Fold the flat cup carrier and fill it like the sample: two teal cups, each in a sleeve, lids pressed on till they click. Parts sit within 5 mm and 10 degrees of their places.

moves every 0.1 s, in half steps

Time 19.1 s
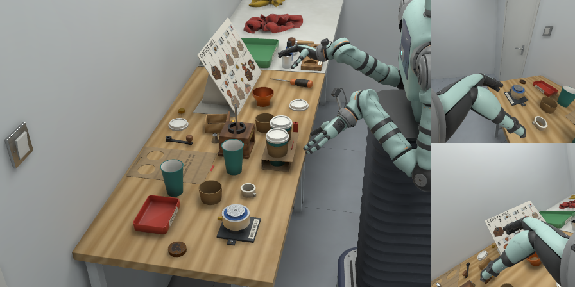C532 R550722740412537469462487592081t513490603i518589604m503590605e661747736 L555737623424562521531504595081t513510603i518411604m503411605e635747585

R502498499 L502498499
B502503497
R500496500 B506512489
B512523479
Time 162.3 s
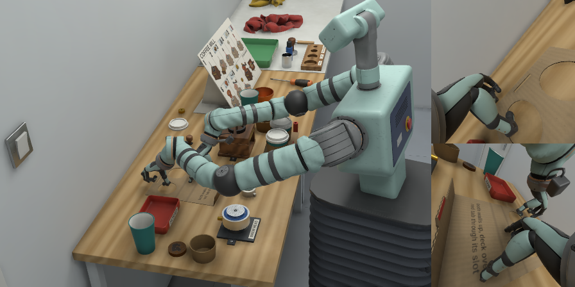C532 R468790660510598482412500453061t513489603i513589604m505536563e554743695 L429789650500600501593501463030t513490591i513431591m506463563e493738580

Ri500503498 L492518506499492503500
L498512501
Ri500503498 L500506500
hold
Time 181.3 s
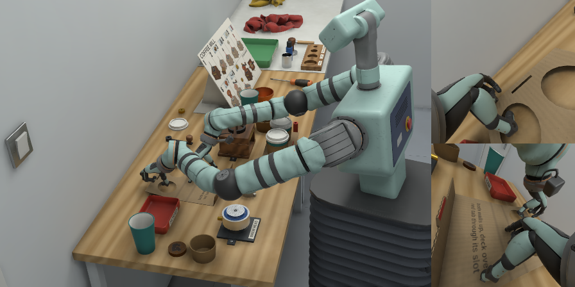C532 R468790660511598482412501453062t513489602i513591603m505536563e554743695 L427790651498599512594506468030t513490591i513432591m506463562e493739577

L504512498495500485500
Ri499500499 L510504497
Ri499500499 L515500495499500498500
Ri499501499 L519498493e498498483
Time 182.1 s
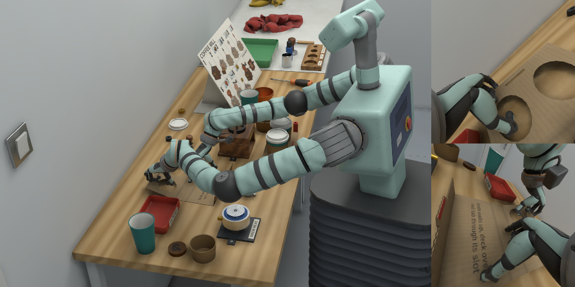C532 R468790660511598482412501453062t513489602i513591603m505536563e554743695 L432787649498599514594506468030t513490591i513430592m506463562e492738571

L531446490523502525500i500502500
Ri499501499 L540450485524502526500m499500501
Ri499501499 L546458485524504526500i500503499m500500501
Ri499501499 L551466482522504527500
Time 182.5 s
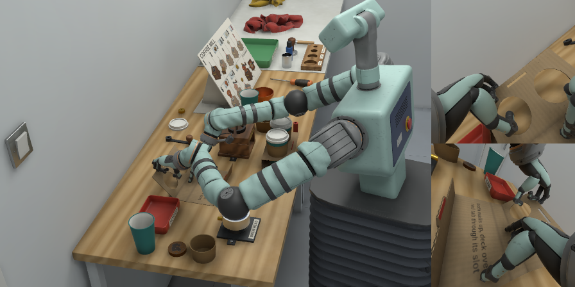C532 R468790660510598482412501453062t513489602i513591603m505536563e554743695 L440776647480593531590530469031t513490591i513429592m505464562e496742556

L553476481517504527500i500504499
L551484482514502524500
L537490489510500517500i501505498
L519496493504500509500i501506498e510508489
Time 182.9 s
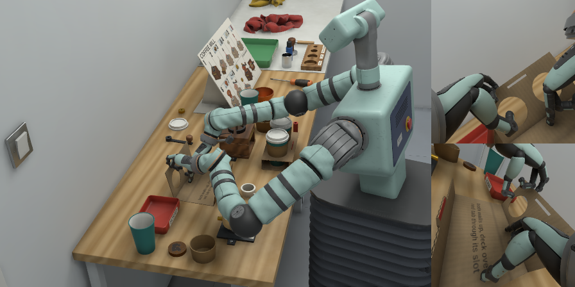C532 R468790660510598482412501453062t513489602i513591603m505536563e554743695 L450772643465584541583549472031t513490591i512429592m505464562e503749547

L496500502499500498500i501507498m501498501
L476504509495500489500
L456512514490500478500i501507498
L444518518484498472500i501508497m500498502
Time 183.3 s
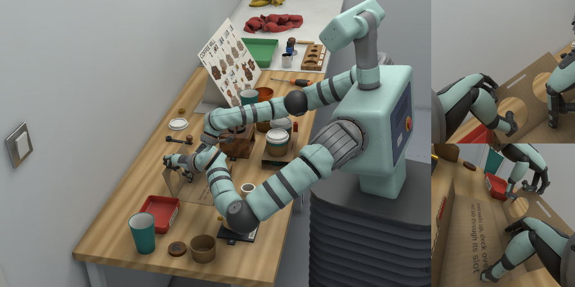C532 R468790660511598482412501453062t512489602i513591603m505536563e554743695 L445773645471588538586541470031t513490591i512429592m506464562e499745550

L442522519483496473500
Ri500501499 L449518518482496476500i501508497
Ri500501499 L459500515488498484500
Ri500501499 L469486510495500494500
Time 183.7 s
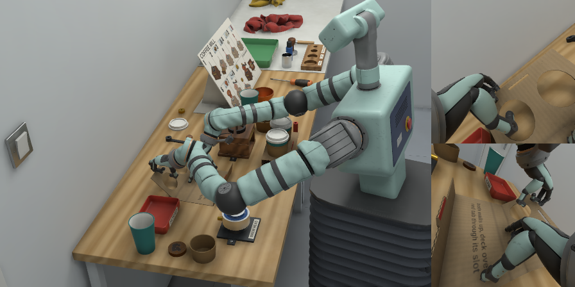C532 R468790660511598482412501453062t513489602i513591603m505536563e554743695 L435777648486596526592522469028t513490591i514436590m505463563e493739561

L485488505i500501500
Li499496502m500501500
Li499495502m500501499
hold
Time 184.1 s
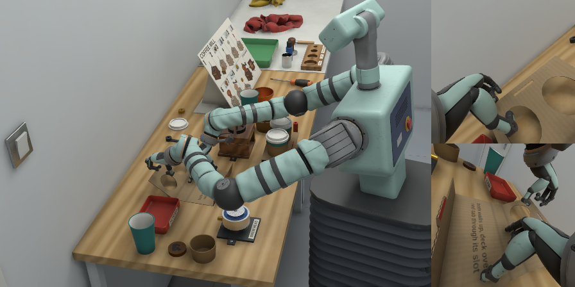C532 R468790660511598482412501453062t513489602i513591603m505536563e554743695 L433776649486596525592522468029t513490591i513434591m505463563e493738563

hold
Li500499500
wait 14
Ri499500499
hold
hold
Ri500500499
Ri500501499
Ri500501499
hold
hold
hold
hold
hold
hold
Ri500501499
hold
Ri500501499
Ri500501499
Ri500501499
Ri500501499
Ri500501499
Ri500501499
Ri500501499
Ri500501499
Ri500501499
Ri500501499
Ri500501499
Ri500501499
Ri500501499
Ri500501499
Ri500501499
Ri500501499
Ri500501499
Ri500501499
Ri500501499
Ri500501499
Ri500501499
Ri500501499
Ri500501499
Ri500501499
Rt499507502i500499500 L500498500t500502501i500498501
R503506501t500511501i500492502 L499488498499500498500t501507506i500493507
R504498500t501517494i500487497 L501474493t500510511i500488513
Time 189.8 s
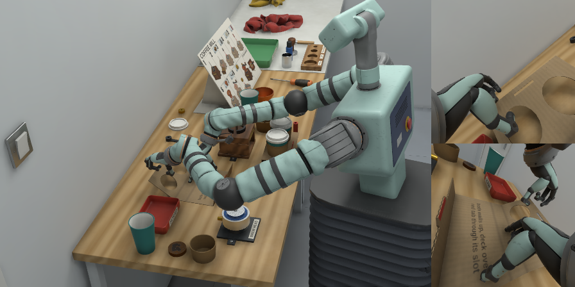C532 R468790660511598482412501453061t513490602i513589604m505536563e554743695 L433775649487596525592521468034t513492592i513429594m505463562e492737563

R505484502t500520489i500487496 L518470478505504493500t500514512i500485511e497478466
R504472500499502503500t500514489i500488492 L539476461511508486500t499514507i500488505
R503458496499510503500t500506493i500490488 L554486450514512482500t501511501i500493500
R500452496498520501500t500504497i500490491 L564496445516514477500t500505499
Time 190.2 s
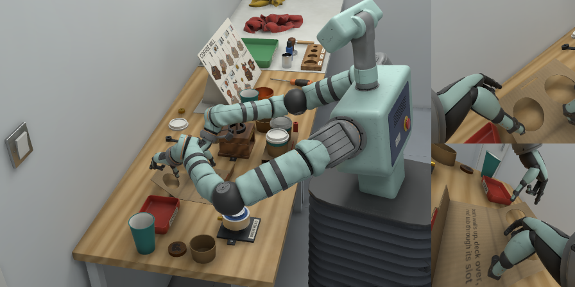C532 R468786660509598482411500455033t513509592i513574598m505536563e555743698 L438771643495595530592516465057t513507604i513412604m505463562e494733551

R497454495500528500500t500502499i500497495 L567502446518514473500
R496454495500532500500i500497499 L568508447518516473500
R493454495500534500500t500501499 L565512447519516475500
R492456493500534500500i500498500 L565514447519514475500
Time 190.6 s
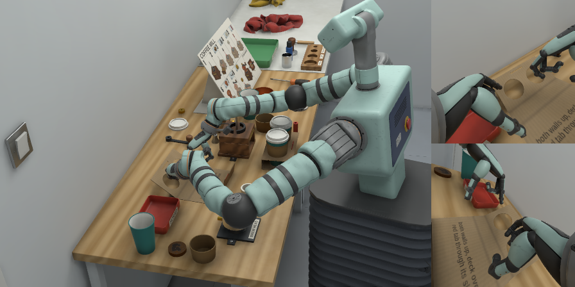C532 R466775658504598480402500478027t513512591i513566591m505536563e555740700 L454773630518588544589504455060t513510603i513413605m505463562e500729533

R491462491500532500500t500501500 L565518447518514473500
R489468490500532500500 L566520448517516474500
R487472491500534500500 L555516458515514480500
R484476490500534500500 L540514468513510485500
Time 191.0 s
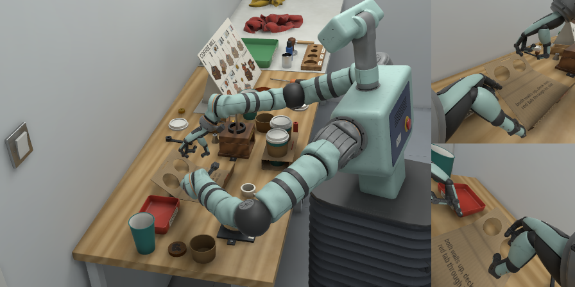C532 R463768656500598480400500504026t513513591i513566591m505536563e552737698 L468777619537578551584495446060t513510603i513413605m505463562e508725522

R484476490500534500500 L524508482506504490500
R484478490500534500500
R487480491501528502500
R491484495501520502500 L503498501500502500500
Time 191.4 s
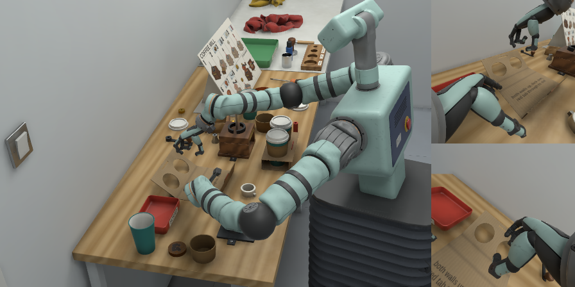C532 R458764654495598480404500528026t513513591i513566591m505536563e548733691 L470778617541574552583493445060t513510603i513413604m505463562e510726520

R497490499500512500500
R502494499
hold
hold
hold
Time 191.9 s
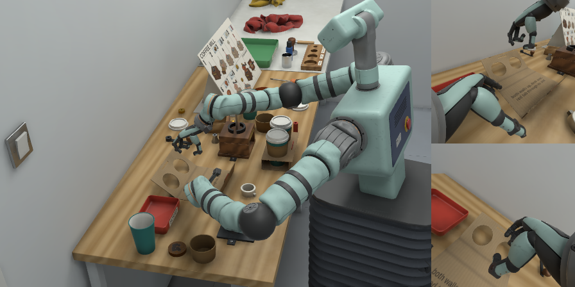C532 R457763653494598481406500533026t513513591i513566591m505536563e548732689 L470778616542574552583493444060t513510603i513413604m505463562e510726520

hold
L505498502
hold
L504496500
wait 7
L504498503
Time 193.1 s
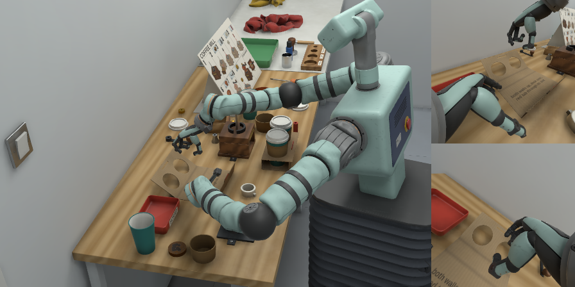C532 R457763653494598481406500533026t513513591i513566591m505536563e548732690 L471778617542574552583493444060t513510603i512412604m505463562e510726520

R504496505
R505496506 L504496505 B500502501
R506498508 L506496508 B500503501
R506498508 L504498509 B500503502
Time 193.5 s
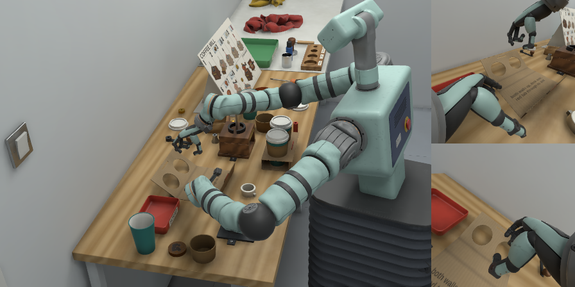C532 R457763654494598481406500533026t513513591i513566591m505536563e548732690 L471778617542574552583493444060t513510603i512412604m505463562e509726519

R508496512500502500500 L505498511 B500504502
R510496515 L508496516500502500500 B499505502
R510498517 L509494518 B499506503
R512496516 L509496518 B500506503
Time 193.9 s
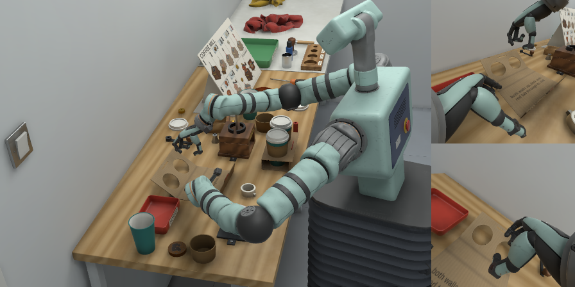C532 R458763653494598481406501533026t513513591i513566591m505536563e547733690 L471778617542574552583493444060t513510603i512412604m505463562e508727518

R512496521500502500500e504498518 L509496518 B500507503
R510498526 L509496523500502500500 B500508504
R512496525500502500500 L509498524 B499508505
R514496524 L510498526500502500500 B499509505
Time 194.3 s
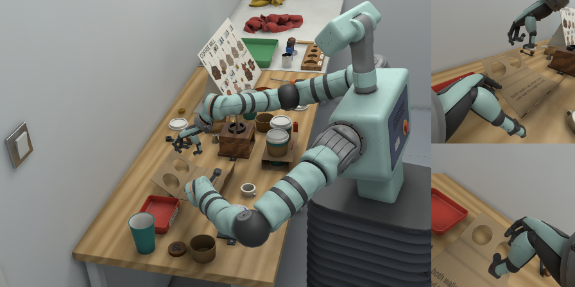C532 R457763654494598481406501533026t513513591i513566591m505536563e547734691 L471778617542574552583493444060t513510603i512412604m505463562e506729517

R516496528500502500500 L514496529 B500510505
R515496531 L512496530500502500500 B500511505
R514498533500502500500 L510496531 B499511505
R516498534 L513498532500502500500 B499511506
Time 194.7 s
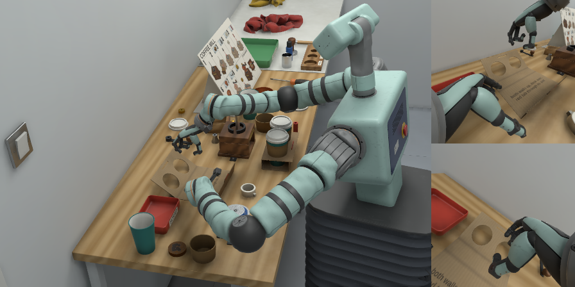C532 R457763654494598481406500533026t513513591i513566591m505536563e546736691 L471778617542574552583492444060t513510603i512412604m505463562e503731515

R519496535500504500500 L515496535501504502500 B499512506
R518496538 L515496537 B499513506
R517496541500502500500 L514496538500502500500 B499514507
R519498540500502500500 L514496538500502500500 B499514507
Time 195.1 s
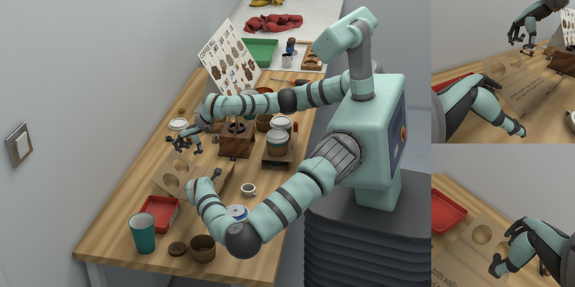C532 R458763654494598481406500533026t513513591i513566591m505536563e546738691 L471778617542574553583493444060t513510603i512412604m505463562e500735513

R520498541500504500500 L515498540500504500500 B500514507
R521496543 L516496543 B500515507
R520496546500502500500 L516496543498502501500 B499515508
R521496543500504500500 L518496542500504500500 B499515508
